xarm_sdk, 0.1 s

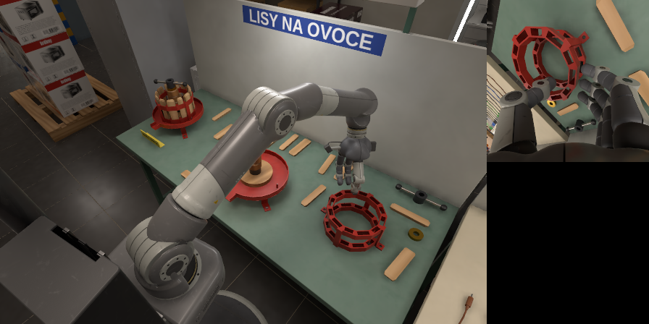R 631 -302 141, -32 -18 -93, 81 46 -37, 44, tips 0 -34 176, 30 32 178, 0 33 178, -30 33 178. Base. Camera -100 -361 926, 59 41 -70, 51 -86 -7
arm.set_servo_cartesian([631.1, -301.7, 140.8, -158.4, 0.0, 119.4])
arm.set_gripper_position(243)
arm.move_thumb(0.0, -34.3, 175.6)
arm.move_index(30.3, 31.8, 177.7)
arm.move_middle(0.0, 32.6, 178.2)
arm.move_ring(-30.3, 32.5, 178.3)
base.move(0.0, 0.0, 0.0)

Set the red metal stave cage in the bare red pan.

arm.set_servo_cartesian([632.0, -302.1, 133.2, -158.4, 0.0, 119.4])
arm.set_gripper_position(244)
arm.move_thumb(0.0, -35.6, 176.1)
arm.move_index(30.3, 32.2, 177.8)
arm.move_middle(0.0, 32.9, 178.1)
arm.move_ring(-30.3, 32.9, 178.4)
